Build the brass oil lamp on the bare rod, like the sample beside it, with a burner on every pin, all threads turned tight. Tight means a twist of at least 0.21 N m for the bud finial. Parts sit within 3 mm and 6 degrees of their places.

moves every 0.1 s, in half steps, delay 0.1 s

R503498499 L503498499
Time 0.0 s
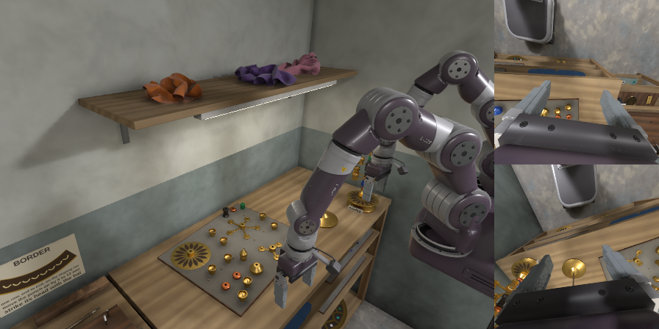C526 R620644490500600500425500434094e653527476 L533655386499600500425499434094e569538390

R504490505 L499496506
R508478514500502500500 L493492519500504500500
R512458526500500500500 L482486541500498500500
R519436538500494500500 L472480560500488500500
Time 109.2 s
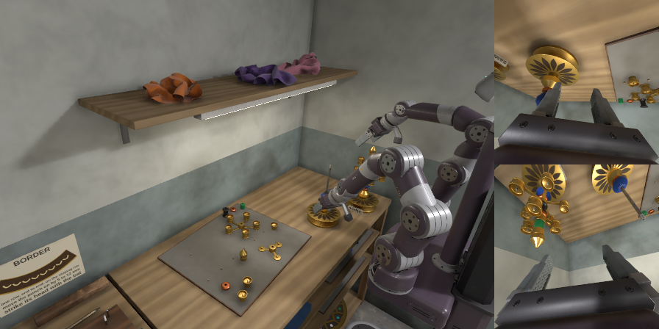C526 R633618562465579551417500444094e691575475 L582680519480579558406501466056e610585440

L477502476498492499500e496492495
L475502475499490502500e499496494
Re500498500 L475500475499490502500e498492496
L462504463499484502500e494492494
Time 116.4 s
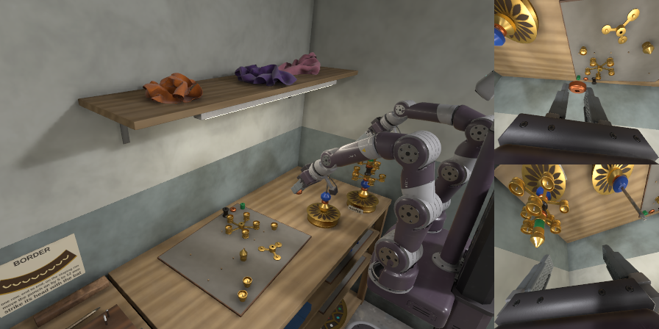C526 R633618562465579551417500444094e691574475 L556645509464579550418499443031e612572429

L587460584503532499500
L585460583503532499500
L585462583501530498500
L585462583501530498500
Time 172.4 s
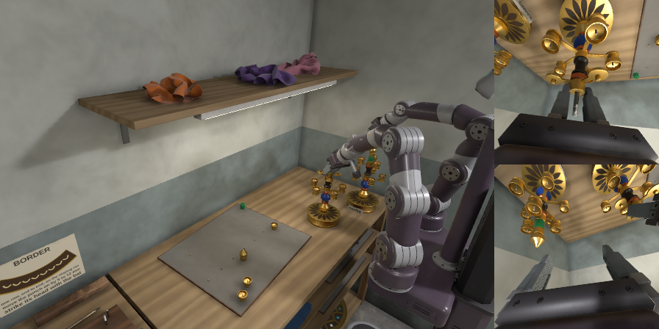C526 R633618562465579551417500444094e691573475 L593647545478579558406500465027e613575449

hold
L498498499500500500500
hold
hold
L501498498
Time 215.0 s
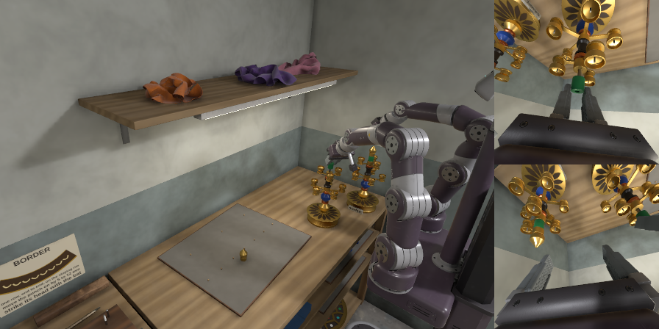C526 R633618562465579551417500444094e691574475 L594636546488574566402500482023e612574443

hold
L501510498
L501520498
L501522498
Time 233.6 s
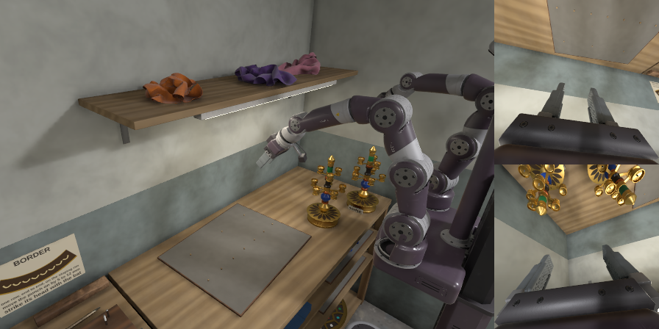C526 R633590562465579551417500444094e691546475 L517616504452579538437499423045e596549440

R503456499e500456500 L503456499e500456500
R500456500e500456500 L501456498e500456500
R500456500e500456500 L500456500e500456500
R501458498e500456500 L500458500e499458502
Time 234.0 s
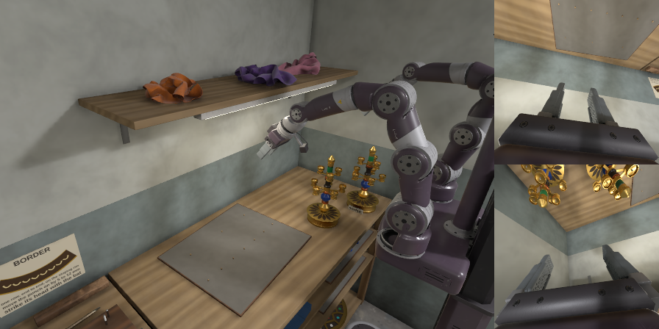C526 R633581562465579551417500444094e691537475 L518607504452579538437499423045e595540440

R501460498e500456500 L501460498e499456502
R501466498e500456500 L501466498e499456502
R501478498e500470500 L501478498e499472502
hold
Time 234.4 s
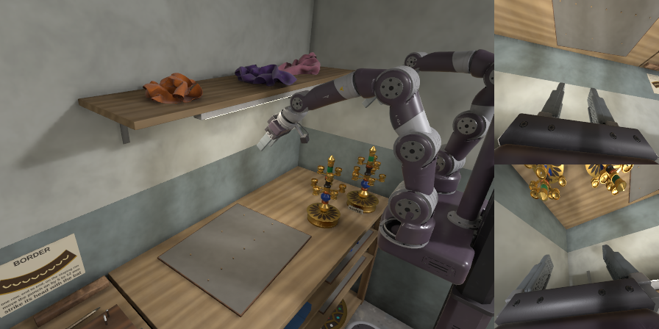C526 R633573562465579551417500444094e691528475 L517599504452579538437499423045e595532440

hold
hold
hold
R497514493500498500460
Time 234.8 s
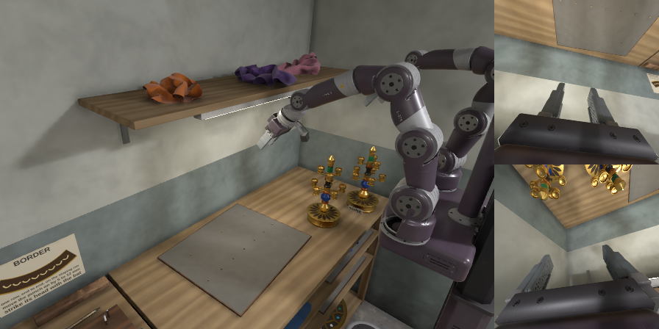C526 R633573562465579551417500444094e691528475 L517599504452579538437499423045e595532440

R491534488498494499460
R483558478494490494460
R477574469487486490486
R471584463481484486500
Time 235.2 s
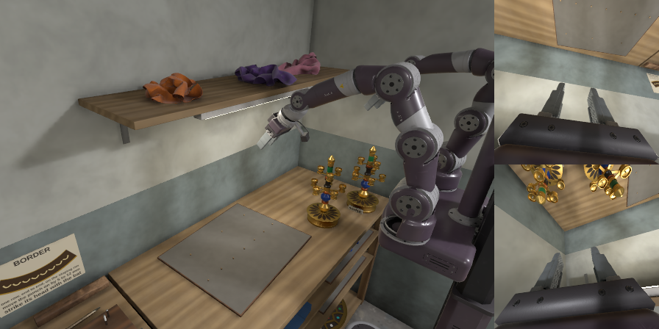C526 R630582559465581547420501440050e691528478 L517599504452579538437499423045e595532440

R469586462477484481500
R471580463475484480500
R474574465476484478500
R476570466478484479500
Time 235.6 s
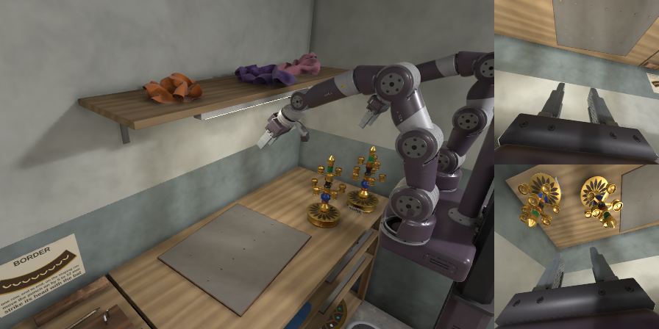C526 R624599552473592530427500431050e684526488 L517599504452579538437499423045e595532440

R475570464478484479500
R473570464479484477500
R470572465479484477500
R466578463480482479500
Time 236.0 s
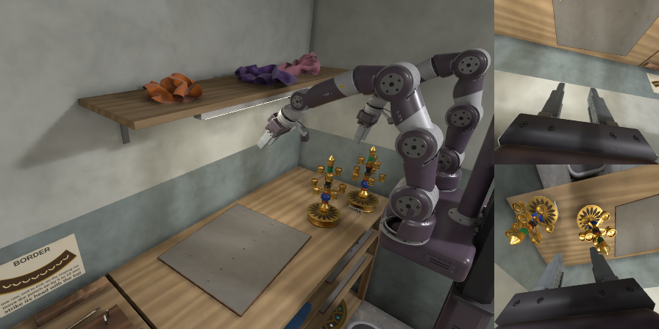C526 R618615545486598512436501424050e671527500 L517599504452579538437499422045e595532440

R459580463482480480500
R453576469488482485500e411522546 Le500502500
R451566477494484491500
R457544490498488496500
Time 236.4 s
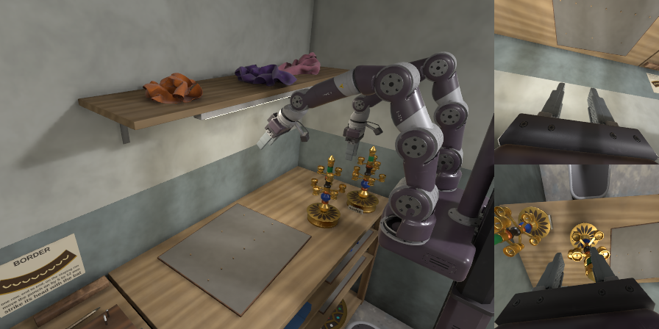C526 R609631538499600501446500416050e653531509 L517599504452579538437499422045e595532440

R467522501
R481504505
hold
hold
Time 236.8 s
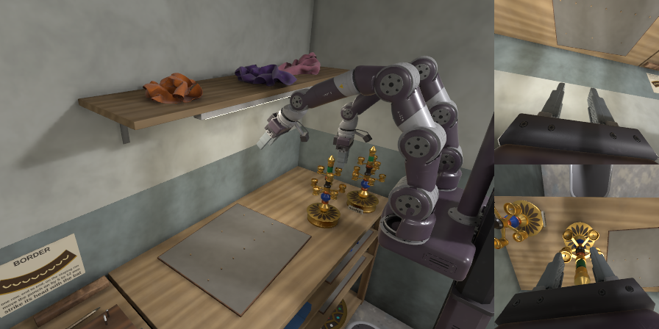C526 R603636538501600500449501414050e648534511 L517599504452579538437499423045e595532440

L503498499
hold
hold
R479500511
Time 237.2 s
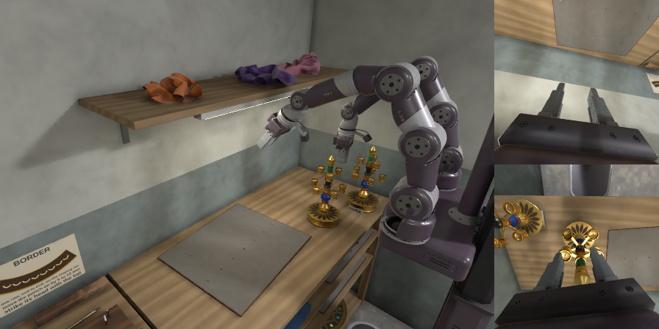C526 R603635538500600500449500414050e649534511 L517599504452579538437499423045e595532440

R459502522499498502500
R452504525
R460502520
R479500511
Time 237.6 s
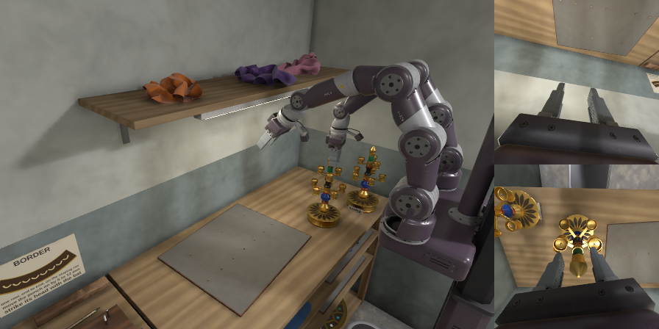C526 R594636543500600499450500413050e642538515 L517599504452579538437499423045e595532440

R495498504
hold
hold
R501498498500454500494
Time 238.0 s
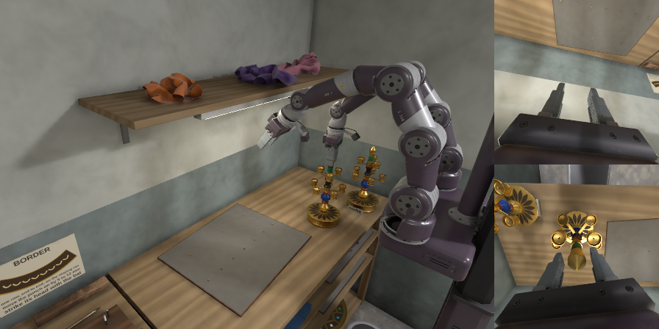C526 R593636543500600500450500413050e642538515 L518599504452579538437499423045e595532440

R501498498500408500500
R501500498500386500500
R503500499500386500500
R503498499499384502500
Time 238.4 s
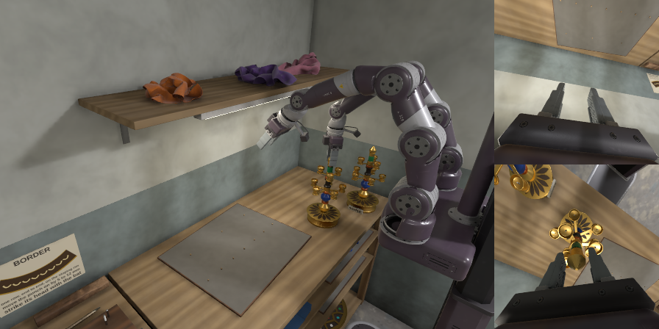C526 R593636543500600500520500402044e641538515 L517599504452579538437499423045e595532440

R503496499499384502500
R501498498501384503500
R501498498502386501500
R503498499500384500500
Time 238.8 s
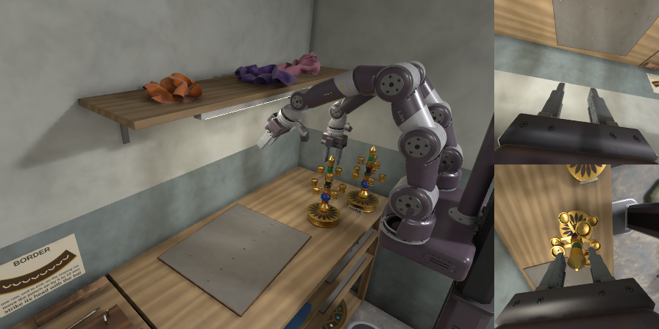C526 R593636543500600500586500449044e642538515 L517599504452579538437499423045e595532440

R503498499500384500500
R503500499499384502500
R501498498499386502500
R501498498500384500500
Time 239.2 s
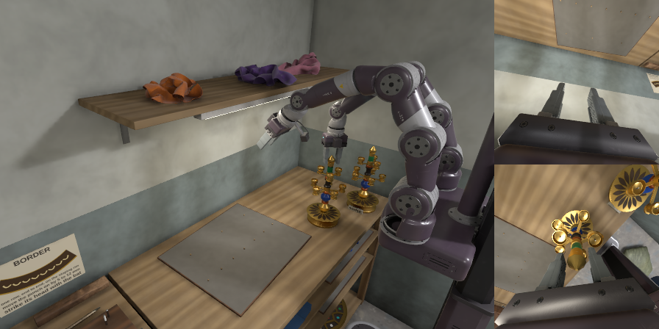C526 R593636543500600499596500529044e642538515 L517599504452579538437499423045e595532440

R503498499500392500500
R503498499500430500500
R503498499499472502500
hold
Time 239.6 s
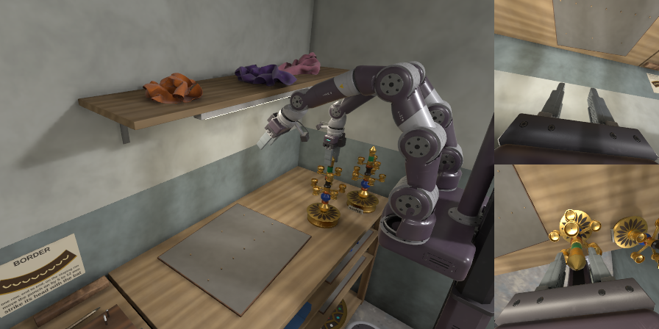C526 R593636543500600500569500573044e642538515 L517599504452579538437499423045e595532440

hold
R501498498500502500460
R501498498500500500460
R503498499502500501460
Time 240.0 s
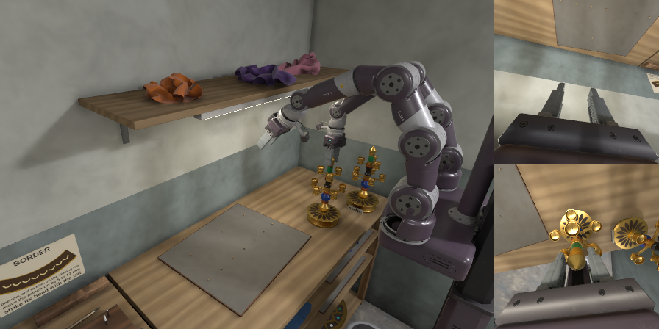C526 R593636543500600499569500573031e642538515 L517599504452579538437499423045e595532440

R503498499502500501490
R503500499500508500490
R503500499501546498490
R503500499501590498500
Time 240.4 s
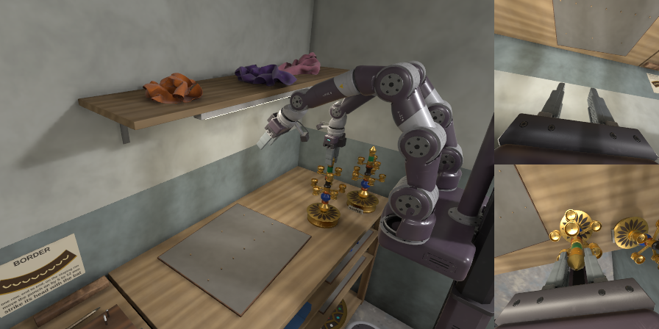C526 R593636543500600500577500564031e642538515 L517599504452579538437499423045e595532440

R503500499501612498500
R503500499501616498500
R503500499501616498500
R503500499499616497500
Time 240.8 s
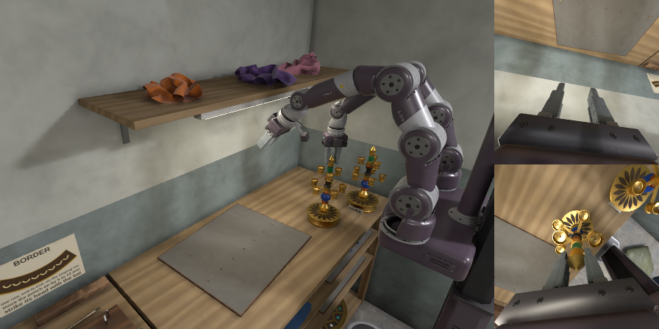C526 R593636543499600500599501487031e642538515 L517599504452579538437499423045e595532440

R503500499499616497500
R503500499499616497500
R503500499499616497500
R503500499499616497500
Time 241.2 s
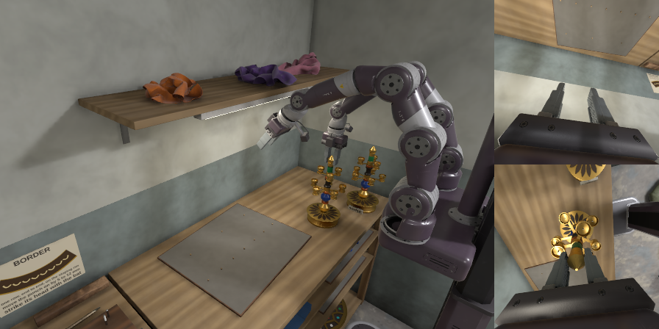C526 R593636543499600500558501418031e642538515 L517599504452579538437499423045e595532440

R503500499498618499500
R503500499498618499500
R503500499498616499500
R503500499498616499500
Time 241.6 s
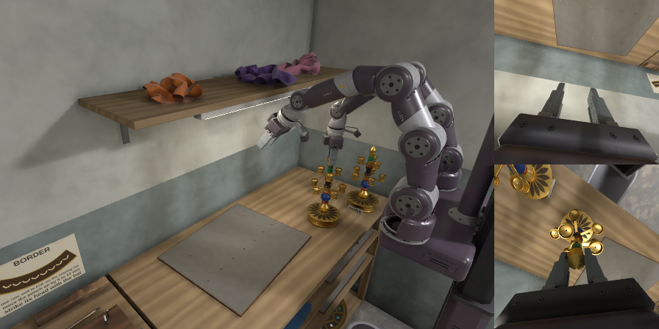C526 R593636543500600501478501402031e642539515 L517599504452579538437499423045e595532440

R503500499498618499500
R503500499500616500500
R503500499500616500500
R503500499500618500500
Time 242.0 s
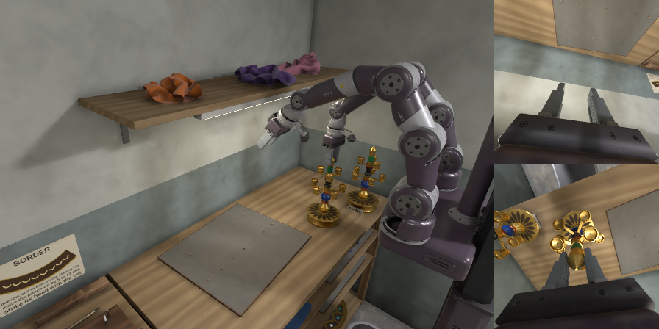C526 R593636543500600500413500450031e642539515 L517599504452579538437499423045e595532440

R503500499500618500500
R503500499500616500500
R503500499500616500500
R503500499501616498500
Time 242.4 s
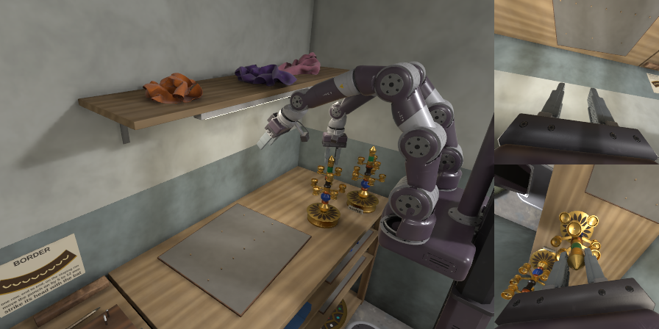C526 R593636543500600500405500531031e642539515 L517599504452579538437499423045e595532440

R501500498501616498500
R501500498501616498500
R501500498500618500500
R503500499500616500500
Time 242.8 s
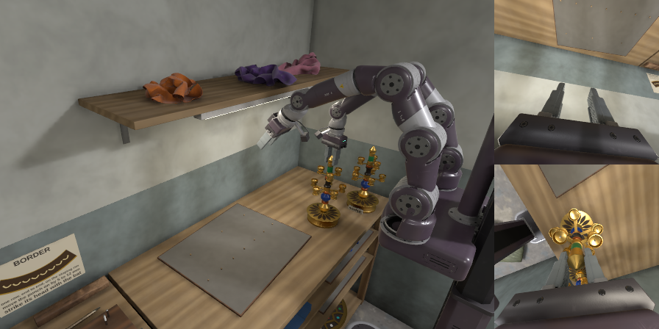C526 R593636543500600500459500591031e642539515 L517599504452579538437499423045e595532440

R503500499500616500500
R503500499500610500500
R501500498500570500500
R501500498500528500500
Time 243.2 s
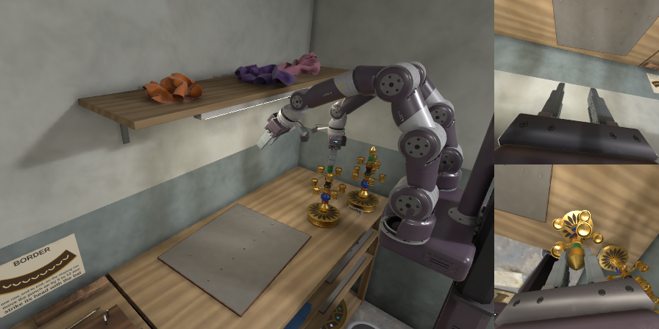C526 R593636543500600500529500596031e642539515 L517599504452579538437499423045e595532440

hold
hold
R503500499500500500513
hold
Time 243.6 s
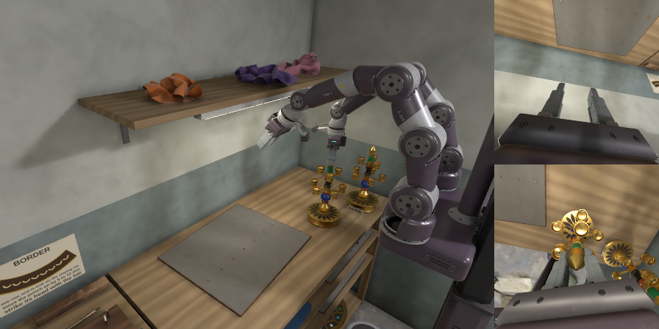C526 R593636543500600500531500595036e642539515 L517599504452579538437499423045e595532440

hold
hold
R501498498500492500500
R501498498500452500500
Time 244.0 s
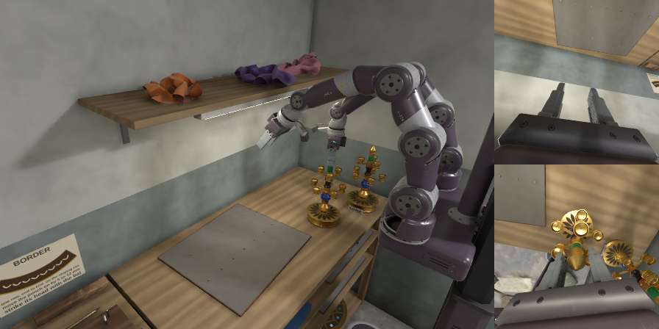C526 R593637543500600500529500596044e642539515 L517599504452579538437499423045e595532440

R501498498500410500500
R503498499500388500500
R503498499500384500500
R503498499499384502500
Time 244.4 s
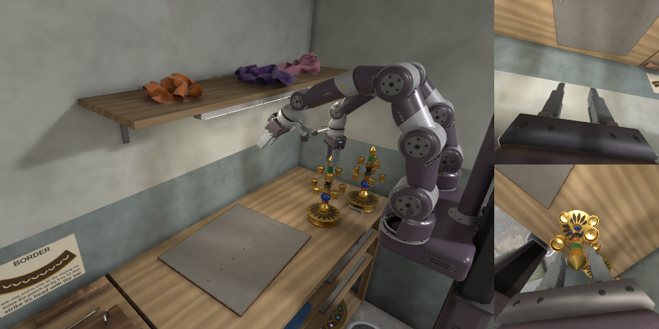C526 R593637543500600500459500591044e642539515 L517599504452579538437499423045e595532440

R501498498499384502500
R500498500500384500500
R500498500500382500500
R503498499500384500500
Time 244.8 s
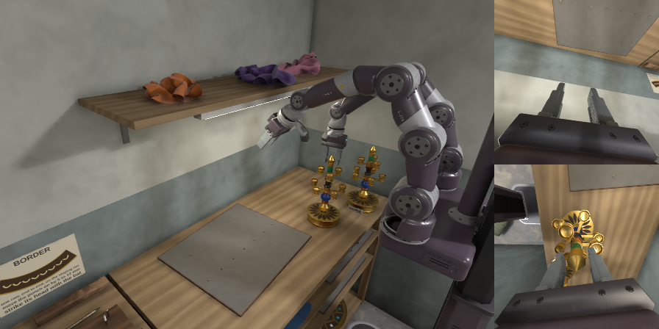C526 R593636543500600500405500531044e642539515 L517599504452579538437499423045e595532440

R503498499499384502500
R503498499500384500500
R503500499500384500500
R504500498500384500500
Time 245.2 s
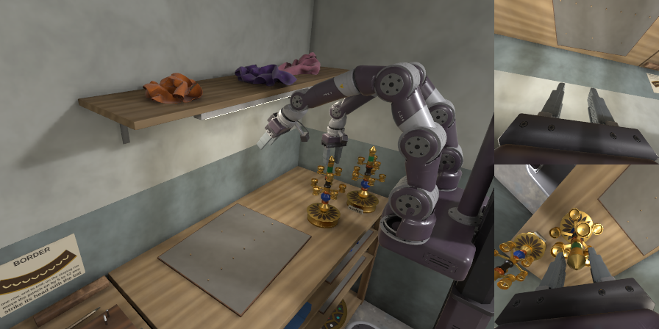C526 R593636543500600500413500450044e642539515 L517599504452579538437499423045e595532440

R501498498500384500500
R501498498500382500500
R503498499500384500500
R503498499500384500500
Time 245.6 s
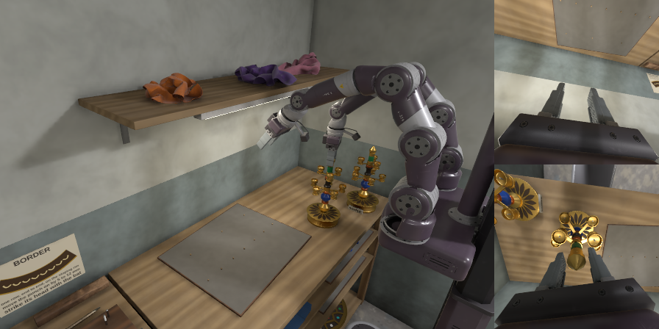C526 R593636543500600500479500402044e642539515 L517599504452579538437499423045e595532440

R503498499500384500500
R501498498500382500500
R501498498500382500500
R503498499500384500500
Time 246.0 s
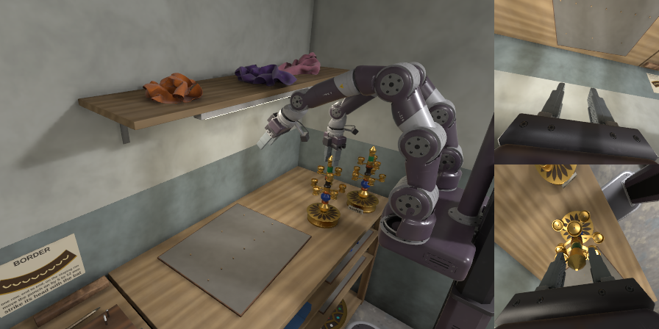C526 R593636543500600500558500418044e642539515 L517599504452579538437499423045e595532440

R503500499499384502500
R503500499499384502500
R503498499500382500500
R503498499500384500500
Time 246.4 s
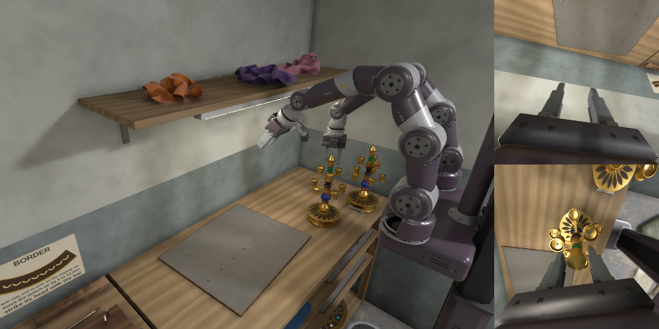C526 R593636543500600500599500488044e642539515 L517599504452579538437499423045e595532440

R501498498500384500500
R501498498499384502500
R501498498499390502500
R503498499500430500500
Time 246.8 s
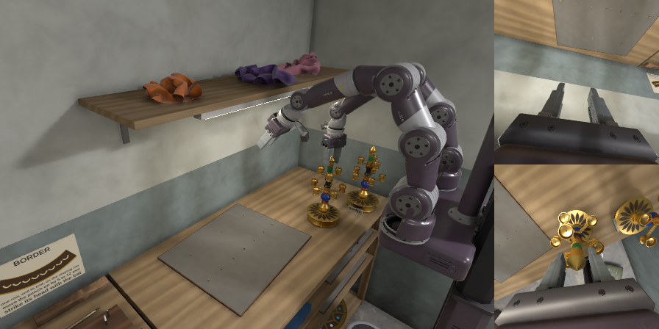C526 R593636543500600499576500565044e642539515 L517599504452579538437499423045e595532440

hold
R503498499500496500500
hold
hold
R501498498502500501460
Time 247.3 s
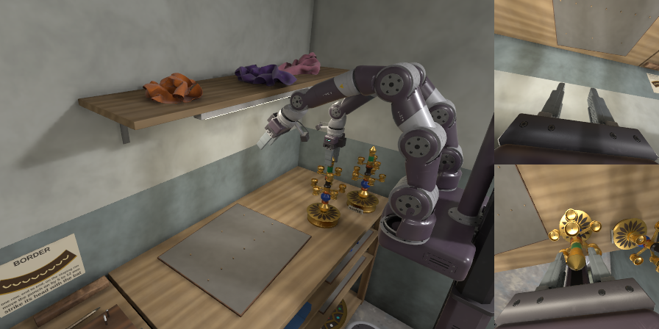C526 R593636543501600500568500573044e642539515 L517599504452579538437499423045e595532440

R501498498502500501460
R501500498500500500468
hold
R503500499500508500500
